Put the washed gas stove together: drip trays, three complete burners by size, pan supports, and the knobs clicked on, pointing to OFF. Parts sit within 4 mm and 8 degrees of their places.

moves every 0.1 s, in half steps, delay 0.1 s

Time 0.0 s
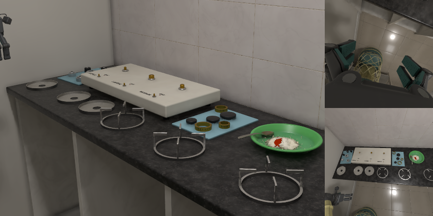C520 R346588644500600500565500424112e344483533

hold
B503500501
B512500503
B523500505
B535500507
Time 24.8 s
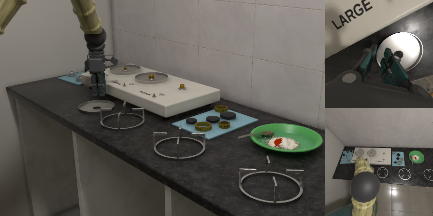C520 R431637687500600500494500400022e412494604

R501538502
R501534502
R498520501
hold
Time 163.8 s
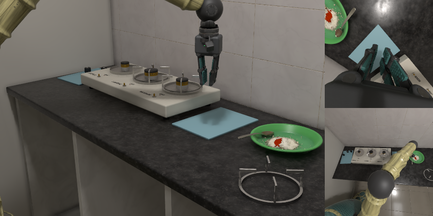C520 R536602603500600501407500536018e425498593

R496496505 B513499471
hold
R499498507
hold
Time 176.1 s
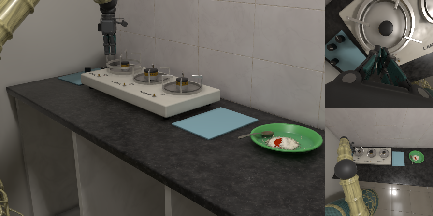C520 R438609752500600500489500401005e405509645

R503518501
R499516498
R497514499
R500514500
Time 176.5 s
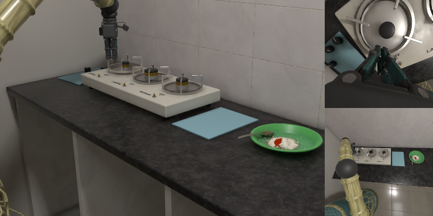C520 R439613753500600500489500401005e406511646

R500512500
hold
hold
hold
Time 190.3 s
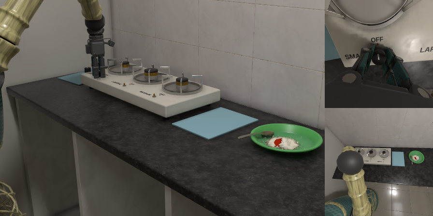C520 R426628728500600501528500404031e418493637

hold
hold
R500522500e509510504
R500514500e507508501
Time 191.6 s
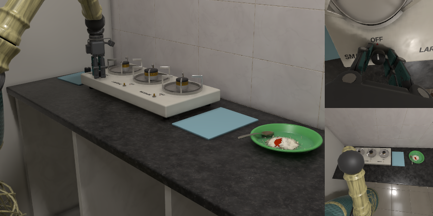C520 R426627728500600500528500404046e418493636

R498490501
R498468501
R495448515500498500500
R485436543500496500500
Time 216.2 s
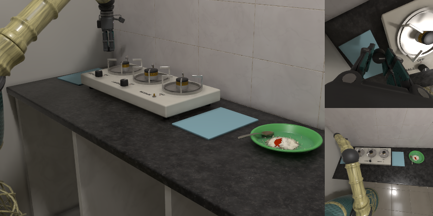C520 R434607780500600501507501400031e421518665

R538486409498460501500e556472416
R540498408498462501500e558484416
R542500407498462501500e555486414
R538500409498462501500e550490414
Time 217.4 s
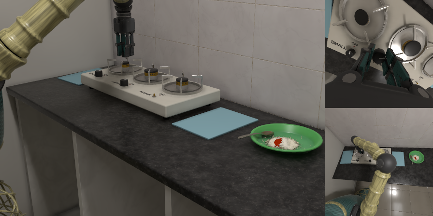C520 R459603722500600501581500441031e451510606

R538500409498462501500e528520408
R539500411498462501500e524522408
R539500411498462501500e521526408
R537504412500462500500e519530409
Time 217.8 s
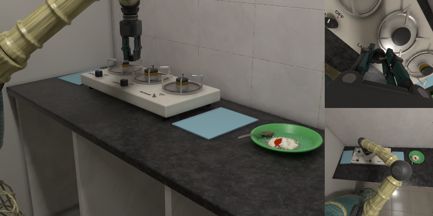C520 R466603704500600501593500463031e457515586

R538512409499460498500e518534407
R538520409499462498500e518540410
R538528409498462501500e514546411
R538534409498462501500e511548413
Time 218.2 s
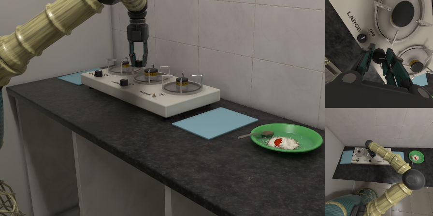C520 R476606682500600501600500495031e461522565

R538536409500462500500e508552413
R537534412499462498500e504552415
R533530424499466498500
R525522442498474501500
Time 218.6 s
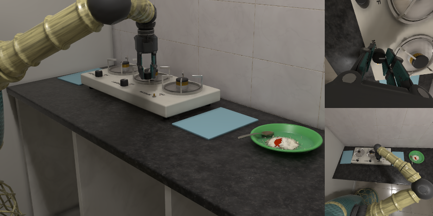C520 R484613662500600501597500523031e463534546

R513512467498486501500
R505504488499494498500
hold
hold
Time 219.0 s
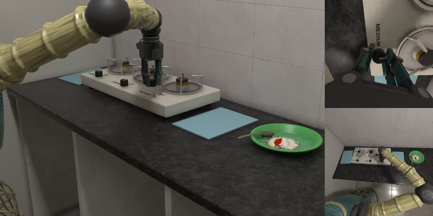C520 R488617654500600500593500536031e462539538

hold
R504504491
R508508482
R508516482
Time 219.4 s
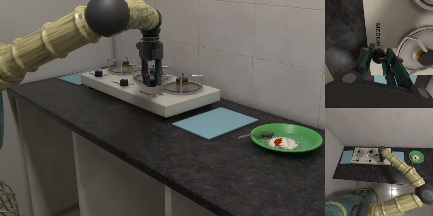C520 R488617653500600500593500536031e462539537

R505522488
R502526495
R499526498e506514499
R498528501e507514501
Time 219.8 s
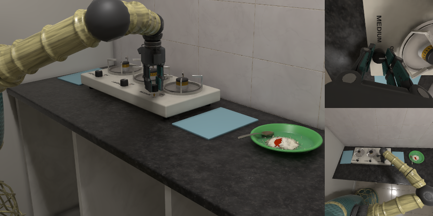C520 R489622650500600500593500536031e462541535

R498528501e506512503
R500526500
R500524500
R500526500
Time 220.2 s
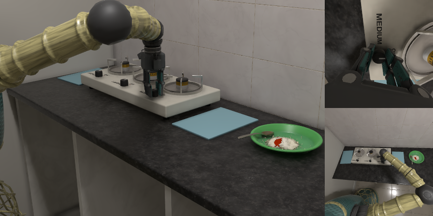C520 R489626650501600500593499536031e463543535

hold
hold
hold
R499516498
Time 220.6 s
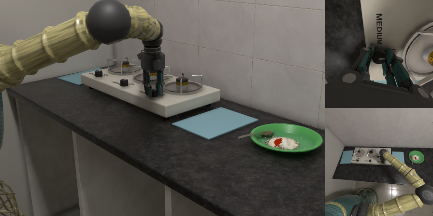C520 R489627650501600500593499536031e464543536

R499508498
R499502498499500503504
R500496500
R500494500500500500500
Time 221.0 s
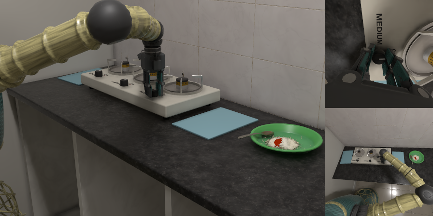C520 R489627650500600500593500536031e463543536

hold
hold
hold
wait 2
R500486500
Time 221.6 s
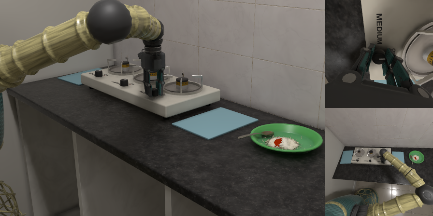C520 R489626650500600500593500536031e463543536

R500472500
R498460501
R496456505e496490500
R490470515
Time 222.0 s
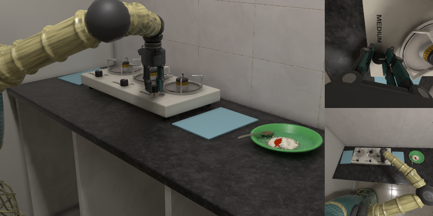C520 R489621650500600500593500536031e462541535

R487488521
R491498517
R495498507
hold
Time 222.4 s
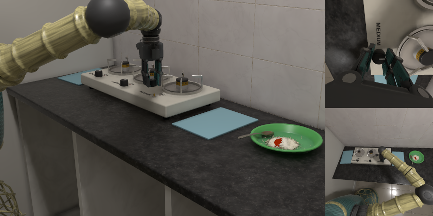C520 R488617653500600500593500536031e462539538

hold
hold
hold
R504504491
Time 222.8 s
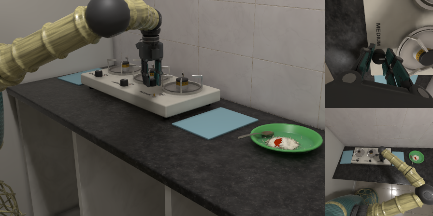C520 R488617653500600500593500536031e462539538

R509510483500502500500
R509520483500504500500
R506524490
R501526497
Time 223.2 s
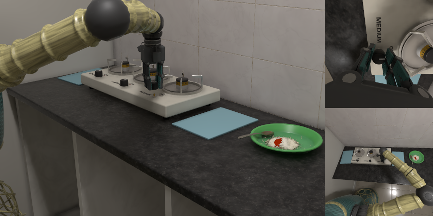C520 R489620650500600500594500534031e462541535

R500524500
R500524500
R500520500
R498510501
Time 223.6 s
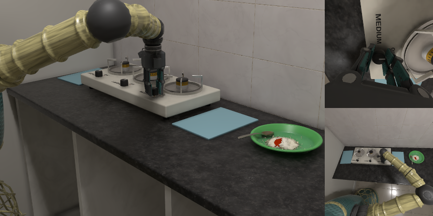C520 R489626650500600500594500534031e463542536

R498502501
hold
hold
R500500500e503508498
R500502500500500500515
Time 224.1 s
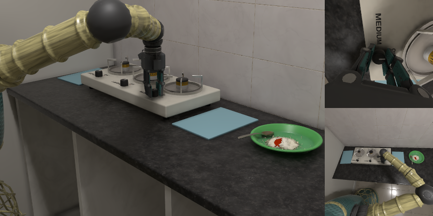C520 R489626650500600500594500534031e463542536

hold
hold
R498500501
R498498501
R498484501
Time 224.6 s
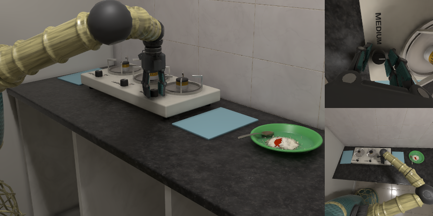C520 R489627650500600500594500534046e464543536

R500468500
R498460501
R498464501
R498478501
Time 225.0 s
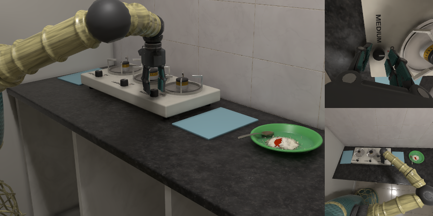C520 R489622650500600500594500534046e463542535

hold
hold
R500500500500500500460
R498498501500500500460
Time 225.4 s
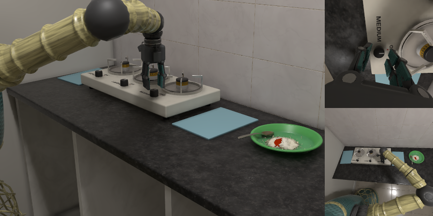C520 R489619650500600500594500534046e462541535

R498498501500500500460
R498500501500500500477
hold
hold
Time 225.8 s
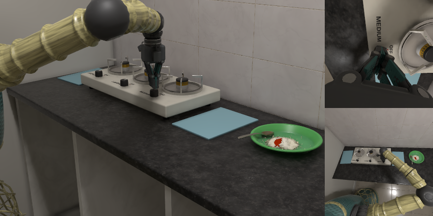C520 R489619650500600500594500534000e462541535

hold
R500508500
R500516500
R498518501
R498516501
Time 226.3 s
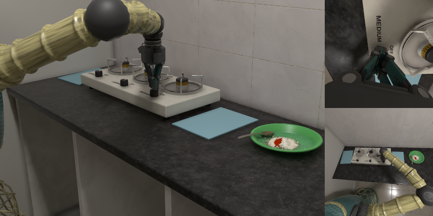C520 R489621650500600500594500534000e462541535

R498516501e504512500
R498524501
R500530500
R500534500
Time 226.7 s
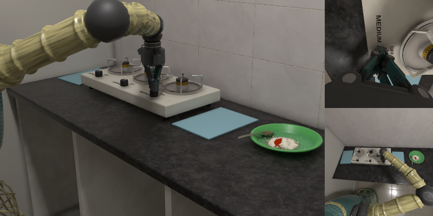C520 R489622650501600500594499534000e463542535

hold
hold
R500518500
R500504500
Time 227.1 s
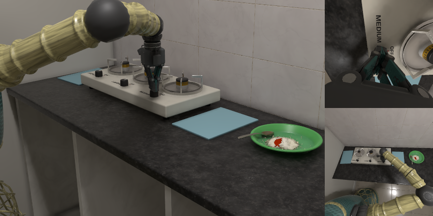C520 R489622650501600500594499534000e463542535

R500490500
R500478500500500500540
R498478501
hold
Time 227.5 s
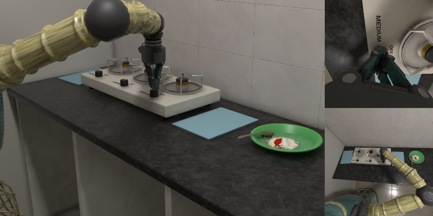C520 R490619650500600500594500534006e462541535

hold
hold
hold
R498502501
R498514501
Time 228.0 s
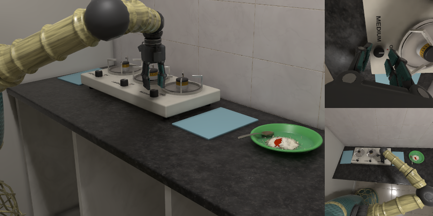C520 R490619650500600500594500534046e462541535

R498526501
R500530500e507516501
R500530500
R500518500
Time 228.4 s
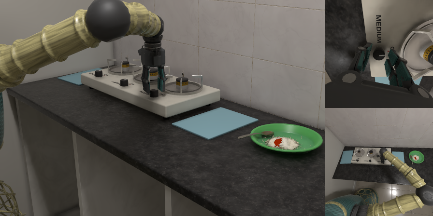C520 R489623650500600500594500534046e463542535

R498506501
hold
hold
R500498500500500500478
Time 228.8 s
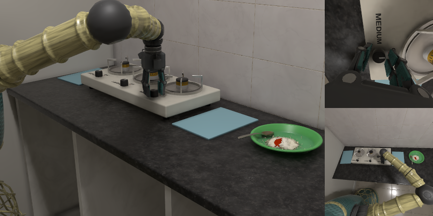C520 R489626650500600500594500534046e463543535

hold
hold
R498500501
hold
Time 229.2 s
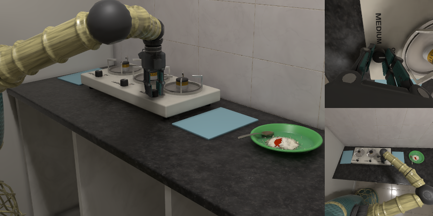C520 R490626650500600500594500534031e463543535

hold
R498498501
hold
hold
R498498501500500500515
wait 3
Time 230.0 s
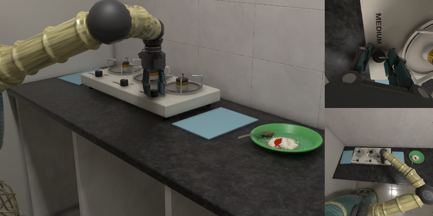C520 R489626650500600500594500534043e463543535

R498494501
R500486500
R500472500
R498454501
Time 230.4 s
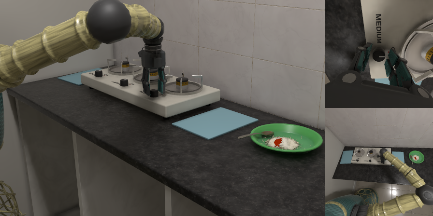C520 R490624650500600500594500534046e463543535

R502434496500500500540
R509418488500500500540e487486485
R526422469500500500540e486498471
R548438443500500500540e484512456
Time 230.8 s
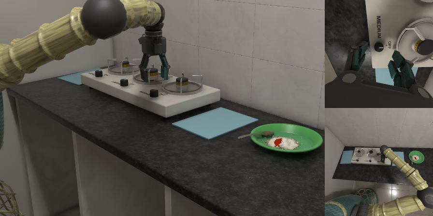C520 R491609648500600501594500534080e460539533

R562458423500500500523e484524447
R569470415e486532446
R568478418e488534451
R564480422e489528460
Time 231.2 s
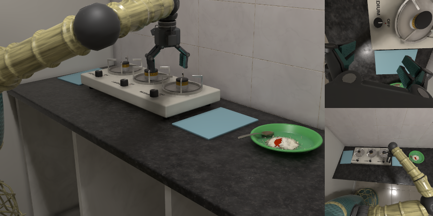C520 R504600631499600501594500534112e457544522

R556482432e491524468
R545484445
R533490461
R520494475
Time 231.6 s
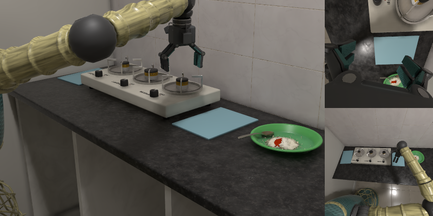C520 R515597618499600501594500534112e455550514

R512496489
hold
hold
hold
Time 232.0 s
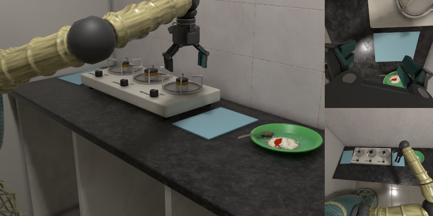C520 R518596615500600501594500534112e454550513

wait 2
R497498502
hold
R498498501
hold
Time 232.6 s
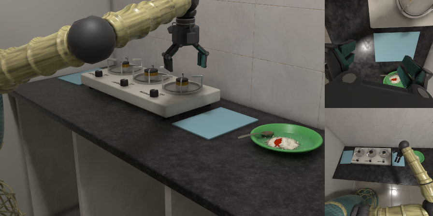C520 R518596615500600500594500534112e454550513

hold
hold
hold
hold
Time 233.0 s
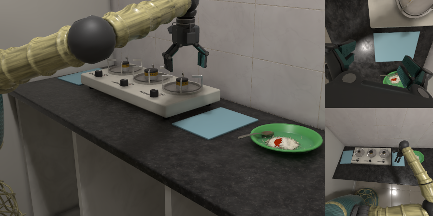C520 R518596615500600500594500534112e454550513

hold
hold
hold
hold
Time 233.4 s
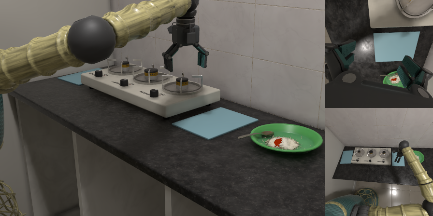C520 R518596615500600500594500534112e454550513

done
